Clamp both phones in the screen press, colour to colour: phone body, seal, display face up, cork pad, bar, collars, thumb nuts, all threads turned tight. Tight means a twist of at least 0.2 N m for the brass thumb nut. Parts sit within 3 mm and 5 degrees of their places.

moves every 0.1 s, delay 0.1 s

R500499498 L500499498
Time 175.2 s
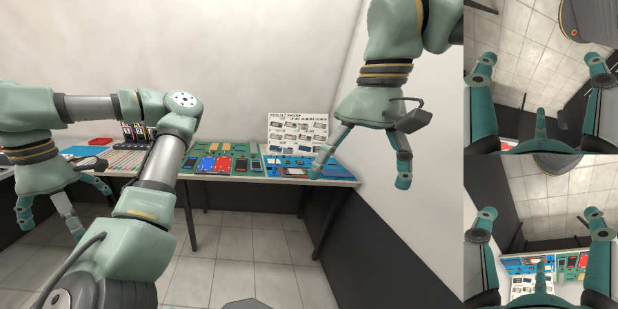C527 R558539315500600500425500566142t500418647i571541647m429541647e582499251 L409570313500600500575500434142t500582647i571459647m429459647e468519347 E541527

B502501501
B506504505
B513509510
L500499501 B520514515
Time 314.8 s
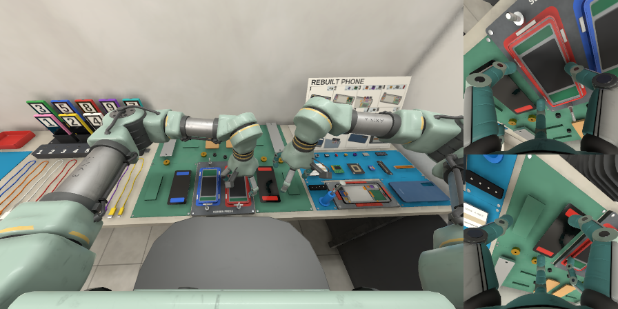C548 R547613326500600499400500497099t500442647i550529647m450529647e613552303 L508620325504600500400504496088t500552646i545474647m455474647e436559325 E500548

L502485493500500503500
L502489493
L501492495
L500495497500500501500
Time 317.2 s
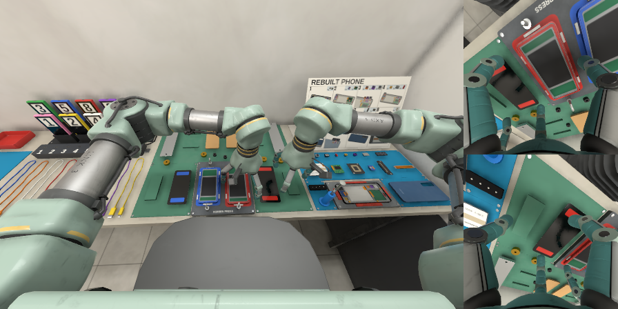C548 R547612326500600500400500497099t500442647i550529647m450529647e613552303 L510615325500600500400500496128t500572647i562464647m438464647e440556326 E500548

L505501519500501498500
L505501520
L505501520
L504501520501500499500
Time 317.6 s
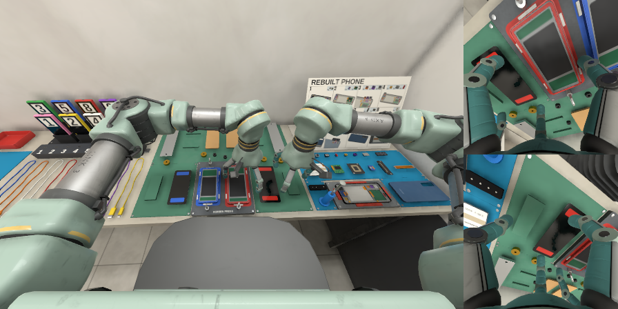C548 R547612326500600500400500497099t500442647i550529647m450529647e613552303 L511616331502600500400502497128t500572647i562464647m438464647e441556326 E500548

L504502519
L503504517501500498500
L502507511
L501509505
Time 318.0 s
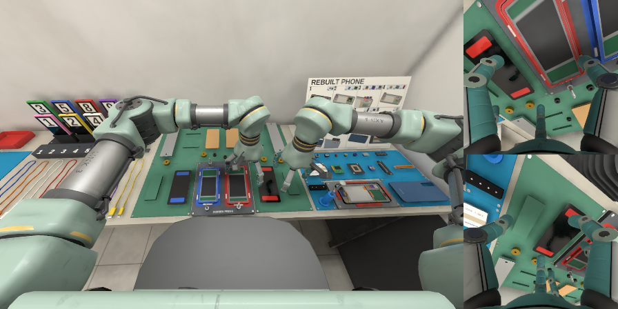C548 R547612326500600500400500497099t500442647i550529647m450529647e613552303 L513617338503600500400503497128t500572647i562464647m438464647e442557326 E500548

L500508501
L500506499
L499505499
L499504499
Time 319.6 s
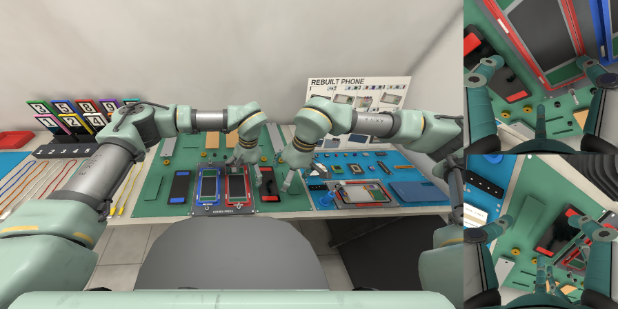C548 R547613326500600500400500497099t500442647i550529647m450529647e613552303 L512622338503600501400503497127t500571647i562464647m438464647e441559325 E500548

L499498498t500503500
L499495498
L498490497t500503499
L498485494500499500500
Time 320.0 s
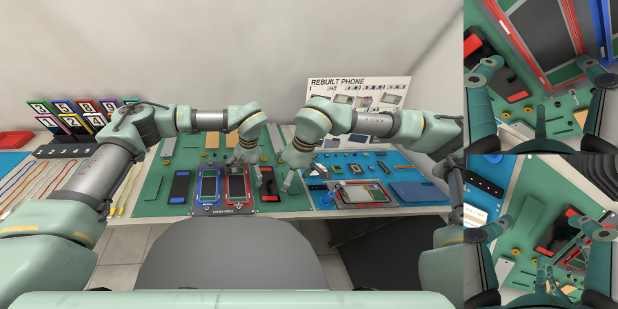C548 R547613326500600500400500497099t500442647i550529646m450529647e613552303 L512621337503600500400503497128t500573647i562464647m438464647e441559326 E500548

L496484484500500501500t500500499
L494486473500500502500t500499500
L492490466500500502500
L491492466500500502500
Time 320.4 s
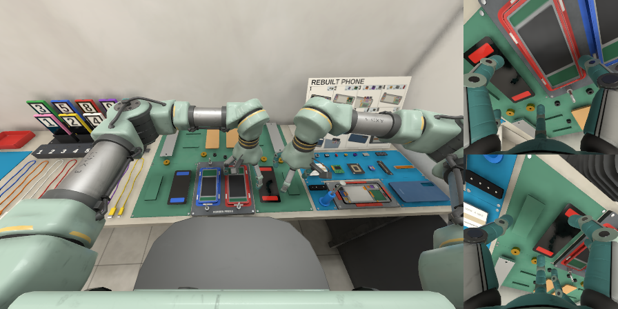C548 R547612326500600500400500497099t500442647i550529646m450529647e613552303 L511617331502600500400502497128t500573646i562464647m438464647e440556326 E500548

L493494473
L495496481
L497498489
L498499494
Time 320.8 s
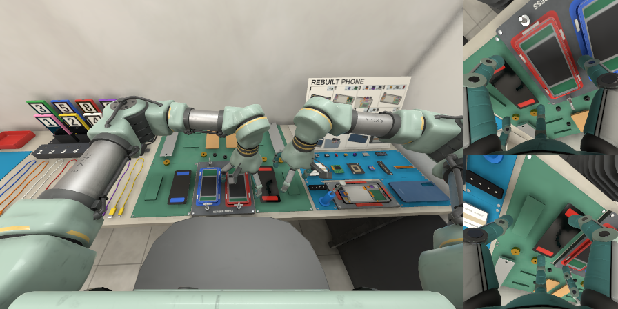C548 R547612326500600500400500497099t500442647i550529646m450529647e613552303 L509615324500600500400500497128t500573646i562464647m438464647e439556326 E500548

hold
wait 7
L498498499
hold
hold
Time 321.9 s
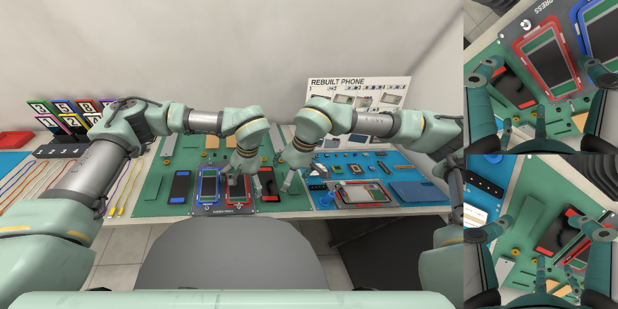C548 R547612326500600500400500497099t500442647i550529647m450529647e613552303 L509615324500600500400500497128t500573646i562464647m438464647e439556326 E500548

L499499499
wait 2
L500500504t500491500i493504500m507504500
L500500509t500488500i490506500m510506500
L501500514500500499500t500489500i490506500m510506500
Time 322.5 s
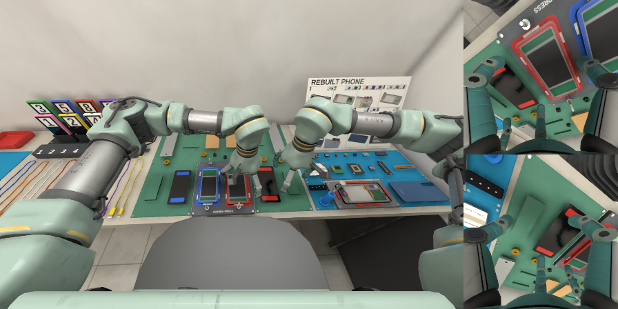C548 R547612326500600500400500497099t500442647i550529646m450529647e613552303 L509616325500600500400500497115t500565646i557467647m443467647e439556326 E500548

L502500517t500493500i490506500m510506500
L502501518500499498500t500496500i495502500m504502500
L502501519501499498500t500496500i495502500m504502500
L502501518501500498500t500502500i498501500
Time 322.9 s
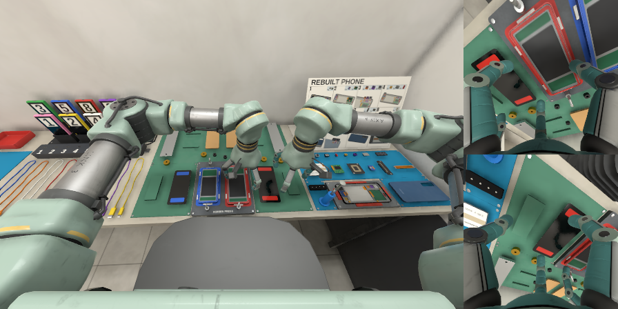C548 R547613326500600500400500497099t500442647i550529646m450529647e613552303 L510616330502600500400502496098t500558646i549472647m451472647e439556326 E500548

L501501518501500498500t500502501i494504500m507504500
L501504515500500498500t500499500i499501500m501501500
L501507512t500497500i498501500m502501500
L500509507t500494500i497502500m503502500
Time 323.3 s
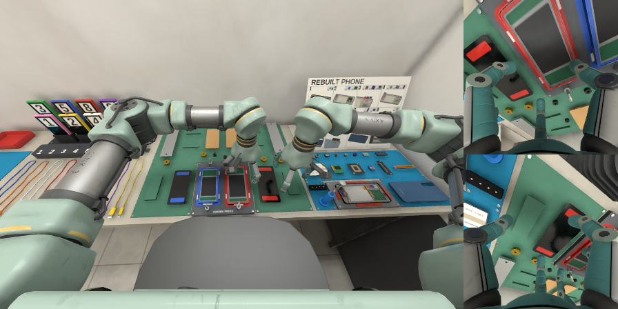C548 R547612326500600500400500497099t500442647i550529646m450529647e613552303 L511618336504600500400504496092t500558647i545474647m454474647e439557326 E500548

L500509503t500496500i501499500m499499500
L499508500501500499500i502499500
L499506499
hold
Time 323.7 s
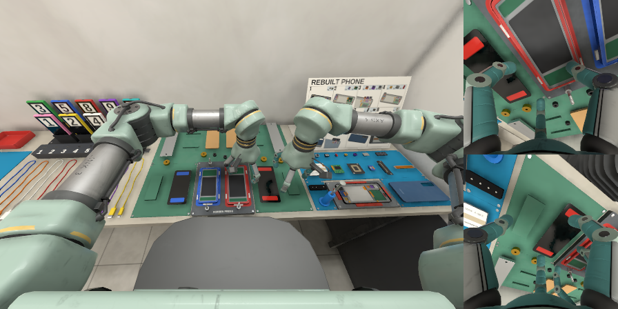C548 R547612326500600500400500497099t500442647i550529646m450529647e613552303 L511621337504600501400504496091t500554647i546474647m454473647e439559325 E500548

L499502499
L498501499
L497500499
L496499498
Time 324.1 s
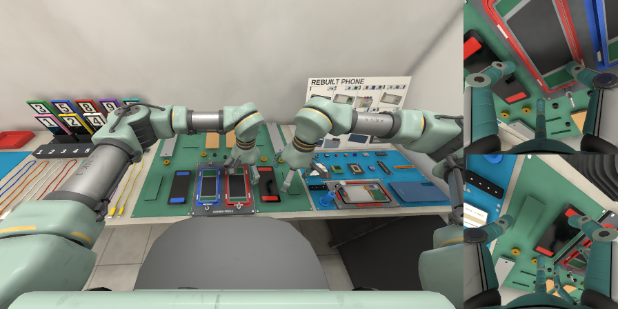C548 R547612326500600500400500497099t500442647i550529646m450529647e613552303 L511622337505600501400505496091t500554647i546473647m454473647e439560325 E500548

L495498498
hold
L496498499
hold
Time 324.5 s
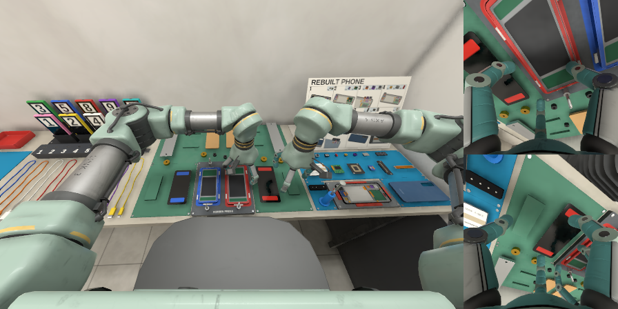C548 R547612326500600500400500497099t500442647i550529647m450529647e613552303 L510621337505600501400505496091t500554647i546473647m454473647e437560325 E500548

hold
L500499499
L502498499
L501493498
L498488495500500501500
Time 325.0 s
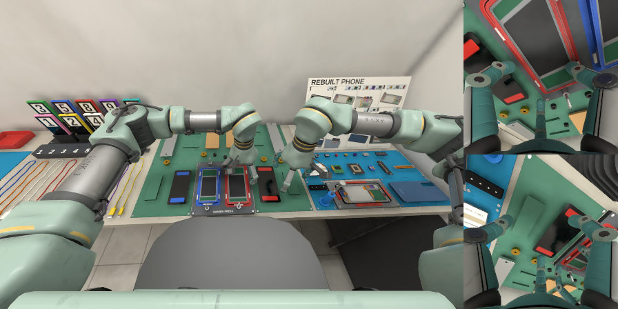C548 R547612326500600500400500497099t500442647i550529646m450529647e613552303 L510621337505600501400505496091t500554647i546473647m454473647e438560325 E500548

L490488486501500503500
L481491475503500504500
L474496467504500505500
L472498464504500506500
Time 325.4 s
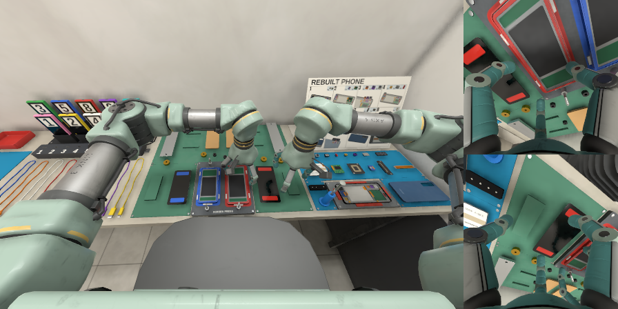C548 R547613326500600500400500497099t500442647i550529646m450529647e613552303 L507618332502600502400502496091t500554647i546473647m454473647e435557325 E500548

L476499471503500505500
L483499478502500504500
L490499487
L494499492
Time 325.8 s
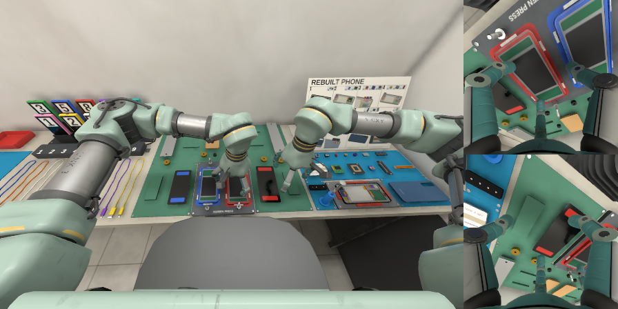C548 R547612326500600500400500497099t500442647i550529647m450529647e613552303 L500618324497600506400497496091t500554647i546473647m454473647e432556325 E500548

hold
hold
hold
hold
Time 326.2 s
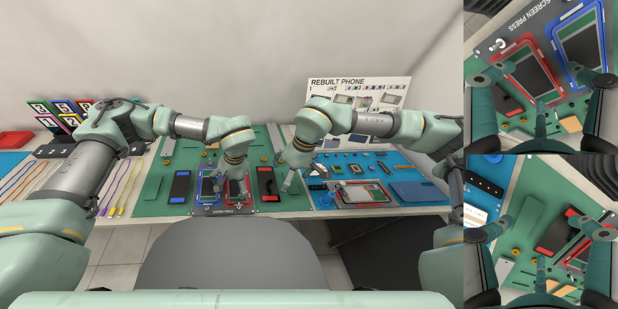C548 R547612326500600500400500497099t500442647i550529646m450529647e613552303 L499618323496600506400496496091t500554647i546473647m454473647e431556325 E500548

hold
L494500499
L489501498
L487504498
L490505499
L494506499
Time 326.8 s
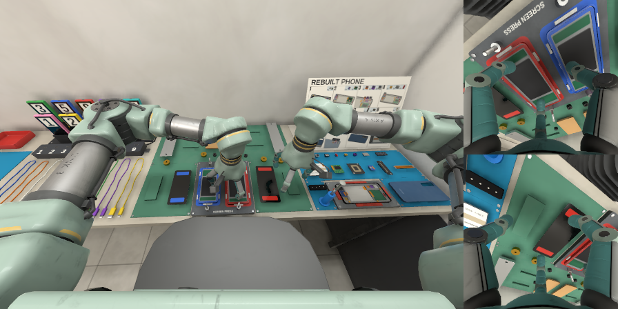C548 R547612326500600500400500497099t500442647i550529647m450529647e613552303 L495620322496600506400496496091t500554647i546473647m454473647e428556324 E500548

L498504499
L499503498
hold
L499500497
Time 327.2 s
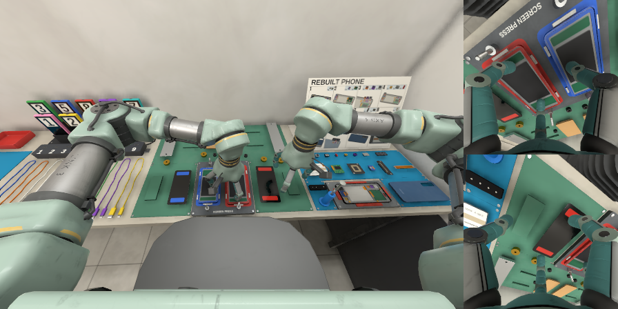C548 R547612326500600500400500497099t500442647i550529646m450529647e613552303 L495621322496600506400496496091t500554647i546473647m454473647e428557324 E500548

L499499496
L499499495
L500499495
L500499495
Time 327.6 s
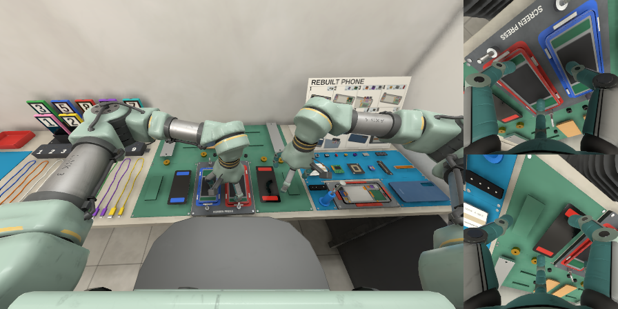C548 R547612326500600500400500497099t500442647i550529647m450529647e613552303 L495621321496600506400496496091t500554647i546473647m454473647e428558324 E500548

hold
L499499497
hold
hold
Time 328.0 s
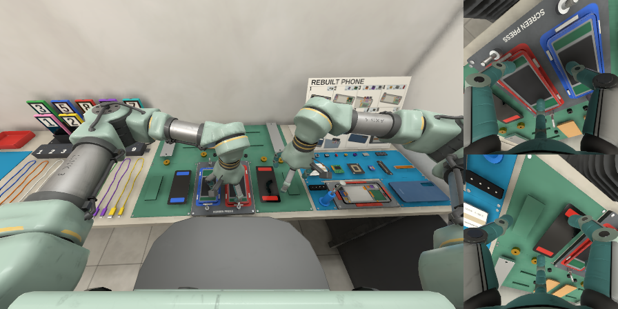C548 R547612326500600500400500497099t500442647i550529646m450529647e613552303 L495621320496600506400496496091t500554647i546473647m454473647e428558324 E500548

hold
L499499498
hold
L499499497
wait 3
Li502499500
Li503499500
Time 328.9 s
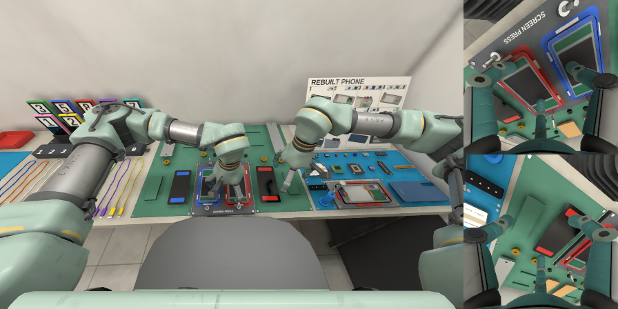C548 R547612326500600500400500497099t500442647i550529646m450529647e613552303 L495621320496600506400496496090t500554647i545473647m454473647e428558324 E500548

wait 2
Li504499500
hold
L499499500
L499498502
L499499504i505499500
L499499505
L499500504i501500500
L499501502i498500500
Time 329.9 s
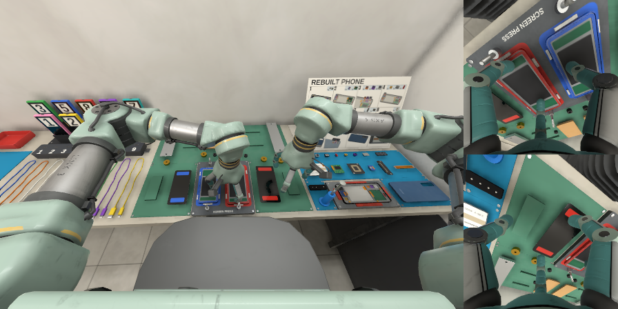C548 R547612326500600500400500497099t500442647i550529646m450529647e613552303 L495621321496600506400496496093t500554647i550472647m454473647e428558324 E500548

Li497501500
Li497501500
Li496501500
L499500500
Li496501501
hold
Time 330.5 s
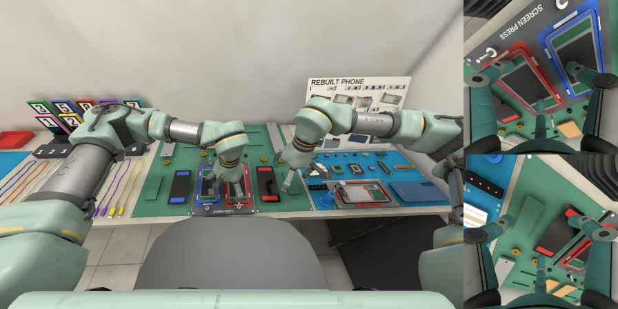C548 R547613326500600500400500497099t500442647i550529646m450529647e613552303 L495621322496600505400497496092t500554647i548473646m454473647e428558324 E500548

Li496501501
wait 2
L499499499
hold
L499498497
L499499495
L500499494
L500499493i501500500
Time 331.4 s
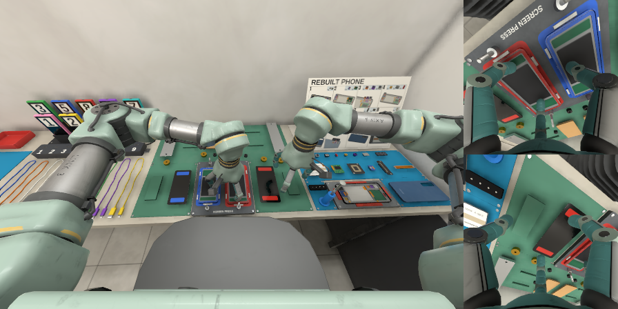C548 R547613326500600500400500497099t500442647i550529646m450529647e613552303 L495621321496600506400496496090t500554647i544473647m454473647e428558324 E500548

L500499494
L499499495
Li503499500
Li503499499
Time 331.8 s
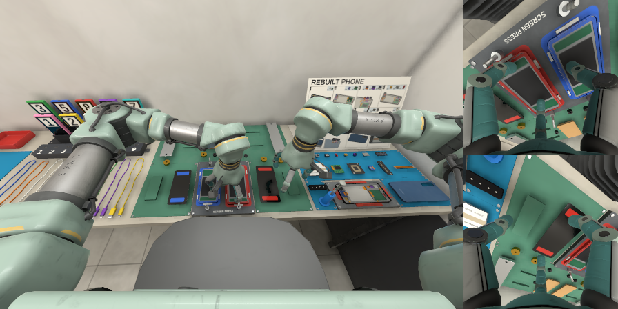C548 R547612326500600500400500497099t500442647i550529647m450529647e613552303 L495621320496600506400496496090t500554647i544474647m454473647e428558324 E500548

L499499498
Li504499499
Li504499500
Li505499500
hold
Li506499500
hold
L499498498
L500494499500501500500i507499500
L500489501499503501500
L502486509498510501500i507499500
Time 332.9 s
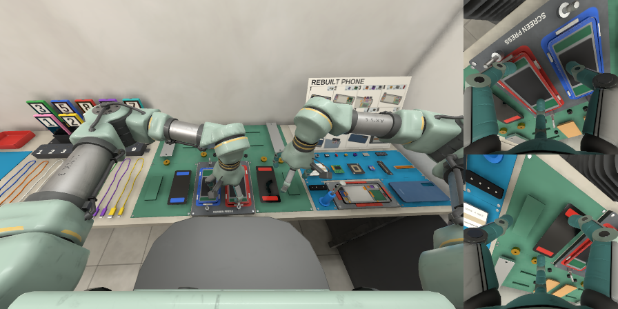C548 R547613326500600500400500497099t500442647i550529647m450529647e613552303 L495621320496600506400496496091t500554647i546473647m454473647e428557324 E500548

L505487523495520502500
L509490538493530502500i503499500
L511495549491538503500i497500500
L511499548492537502500i496501500
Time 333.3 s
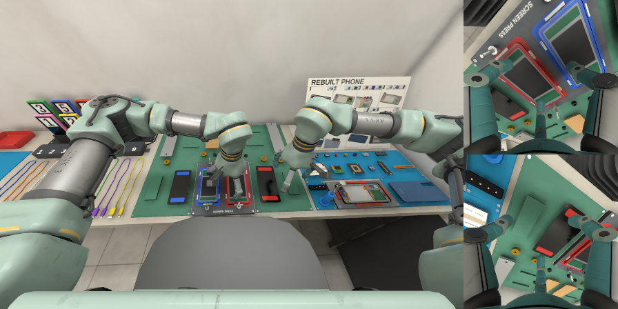C548 R547612326500600500400500497099t500442647i550529646m450529647e613552303 L497617327494600501402494518094t500554647i552472647m454473647e432551325 E500548

L508504536493530501500i496501500
L504507521496519501500
L501507509
L500505503500504500500i499500500
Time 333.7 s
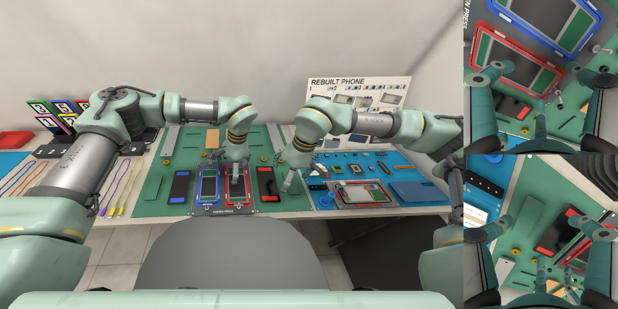C548 R547613326500600500400500497099t500442647i550529646m450529647e613552303 L500619338492600495412495548092t500554647i548473646m454473647e437550325 E500548

L499503500
L499502499
hold
hold
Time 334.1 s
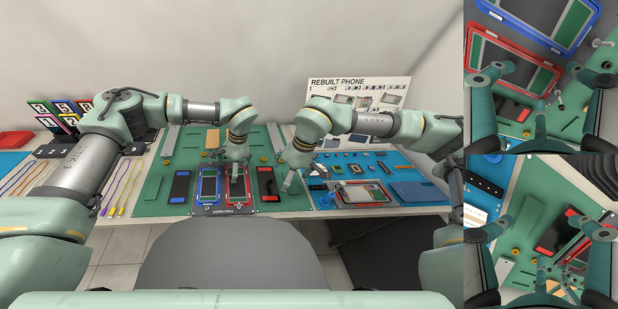C548 R547612326500600500400500497099t500442647i550529646m450529647e613552303 L500620339492600496413495550092t500554647i547473646m454473647e437550326 E500548

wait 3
L498499498
hold
L497499498
L497499498
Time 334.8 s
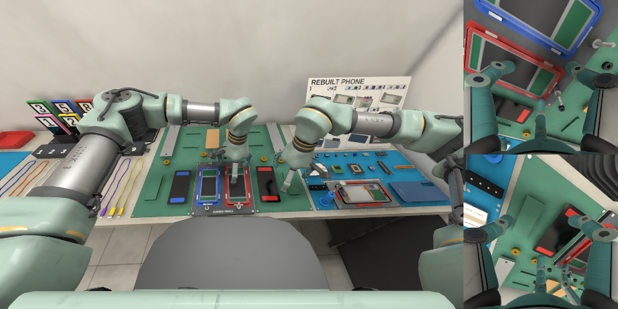C548 R547612326500600500400500497099t500442647i550529647m450529647e613552303 L500620339492600496413495550092t500554647i547473646m453473647e437550325 E500548

L497499498
L497499497
hold
hold
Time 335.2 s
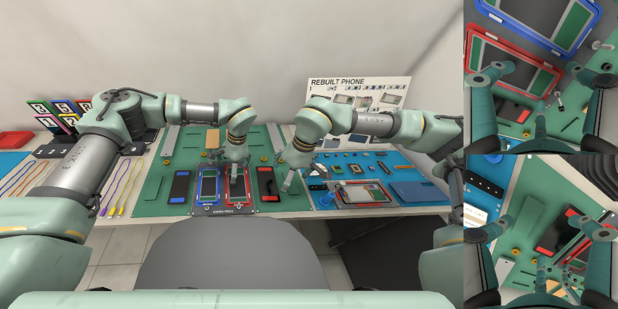C548 R547613326500600500400500497099t500442647i550529646m450529647e613552303 L499620339492600496413495550094t500554647i547473646m451472647e436550325 E500548

Lm503502500
Lm504502500
Lm505502500
hold
Lm506502500
Lm506503500
Lm507503500
hold
Lm507503500
Lm508503500
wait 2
L498499500m509503500
L498499502
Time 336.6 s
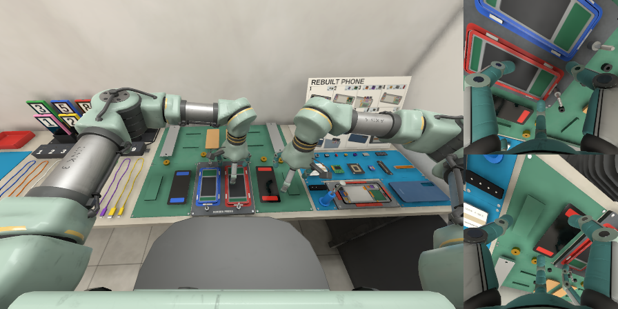C548 R547612326500600500400500497099t500442647i550529646m450529647e613552303 L499620339492600496413495550093t500554647i547473646m451472647e436550325 E500548

L499499501500496500500
L501499498500490500500
L503499494500484500500m508505499
L505499492500480500500
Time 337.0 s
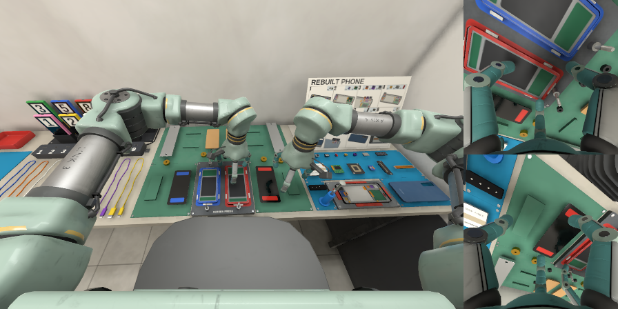C548 R547612326500600500400500497099t500442647i550529646m450529647e613552303 L500620339493600495410495543092t500554647i547473646m455471647e436551325 E500548

L506499491500478500500m506506499
L506498490500478500500
L507498490500478500500m504506500
L507498491500478500500
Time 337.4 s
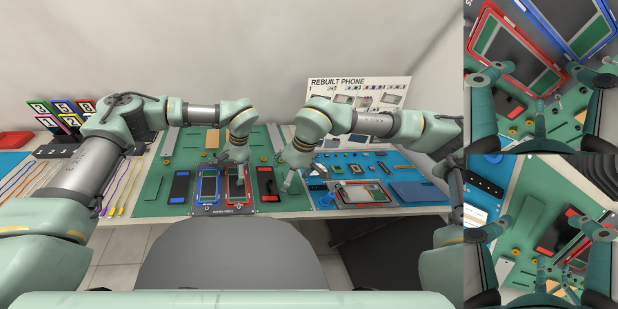C548 R547613326500600500400500497099t500442647i550529646m450529647e613552303 L502620336494600494402495521091t500554647i547473646m455472646e437553325 E500548

L508499492500477500500m504505500
L508499493500477500500
L508499493500478500500m504505500
L508498494500479500500
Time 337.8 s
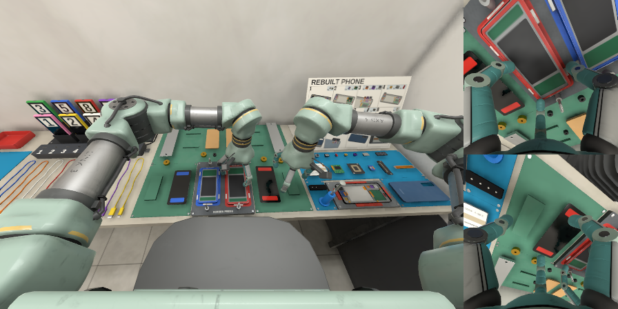C548 R547612326500600500400500497099t500442647i550529646m450529647e613552303 L505620334496600492400495496091t500554647i547473646m454473646e438556325 E500548

L507498494500481500500
L506498495500483500500m504504500
L504499496500488500500
L502499496
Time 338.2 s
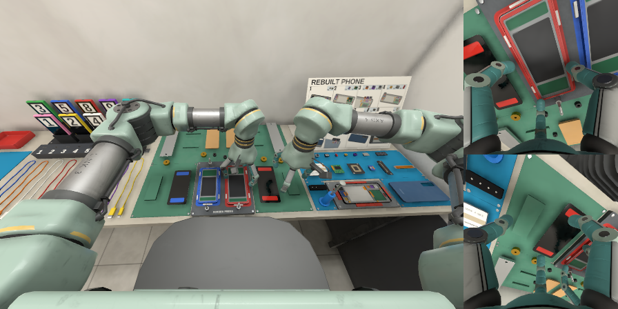C548 R547613326500600500400500497099t500442647i550529646m450529647e613552303 L507620333497600492403495478092t500554647i547473646m454473647e440558325 E500548

Lm504505500
hold
hold
L499498497
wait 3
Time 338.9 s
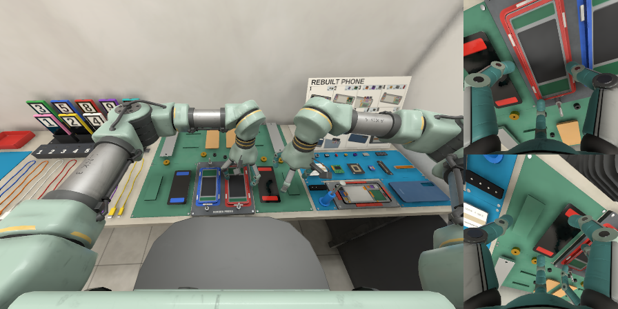C548 R547613326500600500400500497099t500442647i550529647m450529647e613552303 L507620333497600492403495476092t500554647i547473646m452473647e440558325 E500548

L499499497
hold
L499499496
hold
Lm506504500
hold
Lm508505500
hold
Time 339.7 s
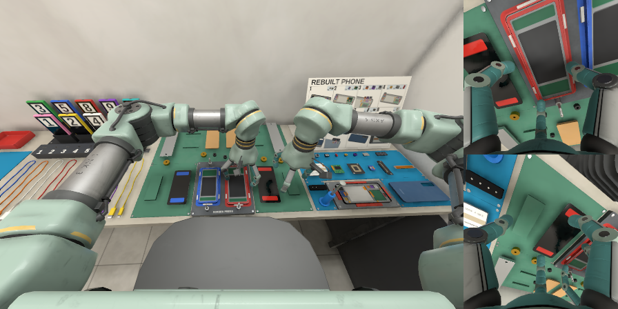C548 R547613326500600500400500497099t500442647i550529647m450529647e613552303 L508620333497600492403495476093t500554647i547473646m451473647e440558325 E500548

hold
L499498499m509505499
L499498500
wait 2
Lm508505500
L499498496
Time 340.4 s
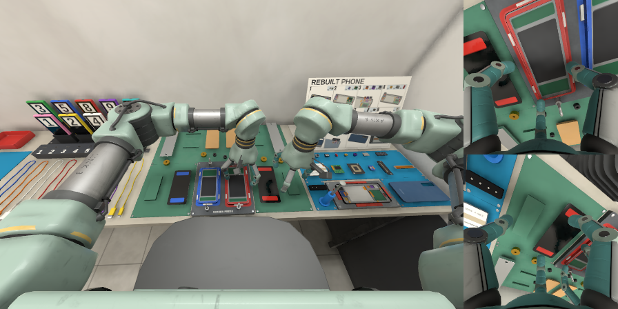C548 R547612325500600500400500497099t500442647i550529646m450529647e613552303 L507620333497600492403495476092t500554647i547473646m453473646e440558325 E500548

hold
L500498495
hold
L500498495
hold
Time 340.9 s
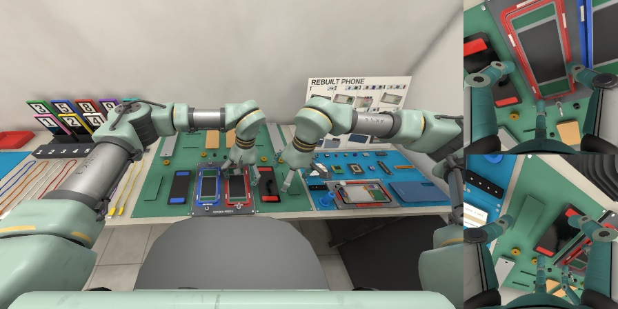C548 R547613325500600500400500497099t500442647i550529646m450529647e613552303 L508620333497600492403495476093t500554647i547473646m452473647e440558325 E500548

hold
hold
Lm511505499
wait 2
Lm512505499
L500499497
hold
Lm513505500
hold
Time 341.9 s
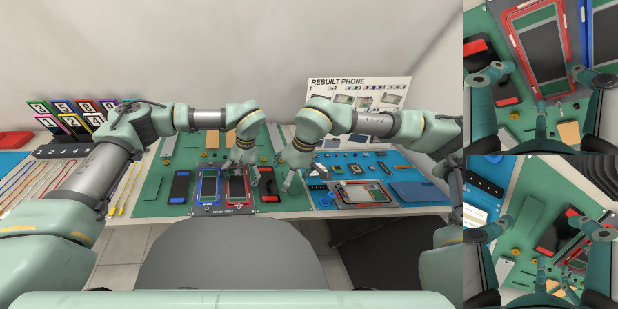C548 R549612324500600500400500497099t500442647i550529647m450529647e615551301 L509619332497600492403495476093t500554647i547473646m452473646e442557325 E500548

hold
hold
L500499496m512506499
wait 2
L499499497
L498498498m513507499
hold
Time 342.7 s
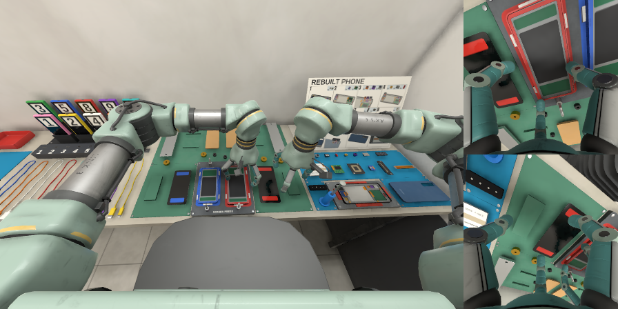C548 R549612324500600500400500497099t500442647i550529646m450529647e615551301 L509619332497600492403495476092t500554647i547473646m453472647e442557325 E500548

L498497498
Lm512507499
L499496497
hold
